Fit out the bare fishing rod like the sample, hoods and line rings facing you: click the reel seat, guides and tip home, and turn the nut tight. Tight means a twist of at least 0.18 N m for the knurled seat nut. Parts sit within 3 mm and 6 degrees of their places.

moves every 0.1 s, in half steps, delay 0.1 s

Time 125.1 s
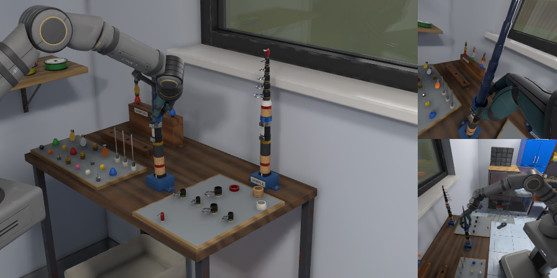C522 R471631619459588524550500587014t512520604i512556605m505537558e425556545

R493502488498612499500
R492502489497602501500m500500498
R493504492497588501500
R495506496498572499500
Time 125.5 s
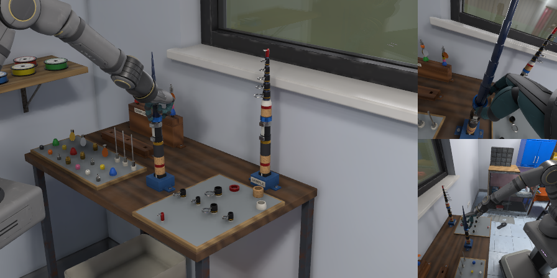C522 R471631618479588542590500544013t512520604i512556605m506537556e411544543

R497504501498560499500m500501498
R496502503498554499500e363558600
R496500505499554497500
R497500505499564497500
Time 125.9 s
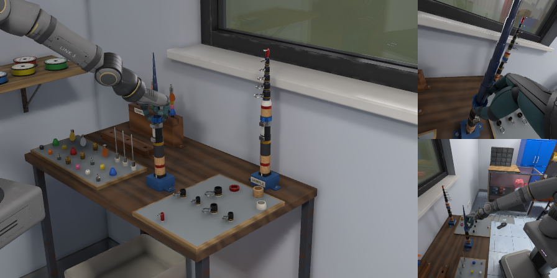C522 R471631617496588547600502505014t513520604i513555605m506537553e391548556

R497498507499576497500
R493496510497588496500
R490498511497604496500
R491498509496616498500
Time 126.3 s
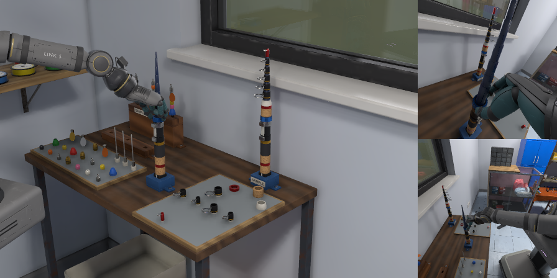C522 R471631618519588543590502457014t512520604i512555605m506538553e369571572

R494500508496620498500
R496502505496616498500
R496502503496598498500
R498502499496576498500
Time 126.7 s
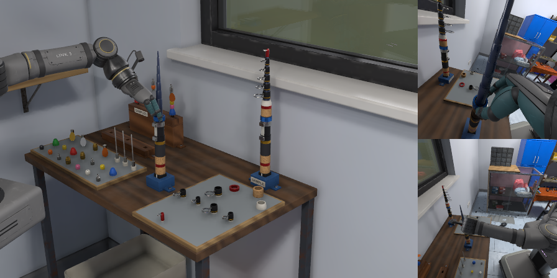C522 R470631619542588521541502409014t511520604i512555605m506538553e378591578

R499500497496544500500
hold
R498500495497506501500
hold
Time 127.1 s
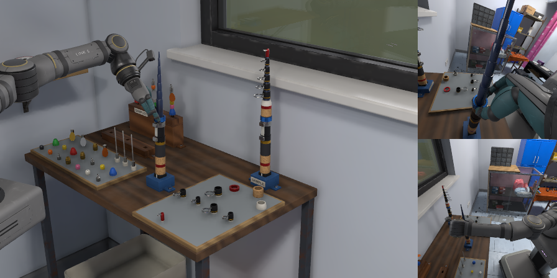C522 R470631619546588508517501401014t512520604i512555605m506538553e396593577

hold
hold
Rt502510498i501491498
R500500500500498500500t500503500i500497500
R500500500500496500500t500499500i500501500
